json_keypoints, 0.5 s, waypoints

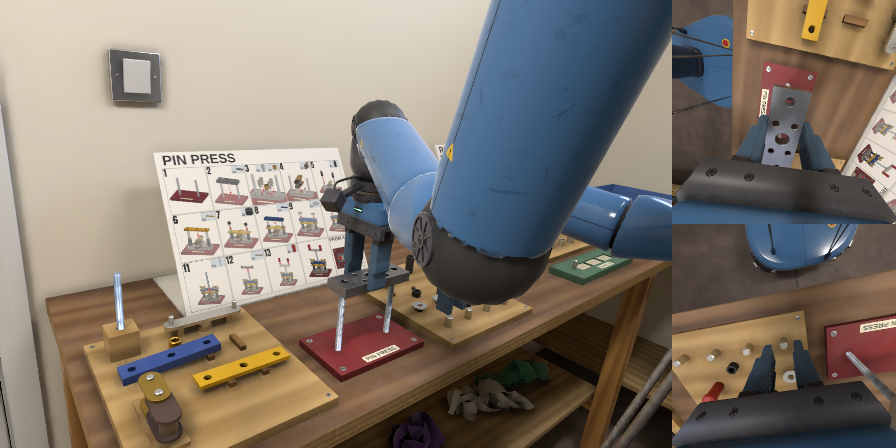R 415 -157 860, 0 0 -100, 0 100 0, 27. L 462 13 930, 0 0 -100, 100 0 0, 44. Base. Camera 2 450 1204, 74 -60 -30, -61 -79 7
{"right": {"points": [415.3, -157.6, 980.4, 415.3, -180.8, 860.3, 415.3, -133.5, 860.4]}, "left": {"points": [461.6, 12.6, 1050.0, 493.8, 12.7, 930.1, 429.8, 12.6, 930.0]}, "base": [0.0, 0.0, 0.000]}

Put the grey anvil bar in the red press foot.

{"right": {"points": [415.0, -157.6, 980.4, 415.1, -180.9, 860.3, 415.1, -133.6, 860.5]}, "left": {"points": [460.9, 14.1, 1000.7, 487.4, 13.4, 880.6, 433.6, 13.3, 880.8]}, "base": [-0.1, -0.1, 0.000]}
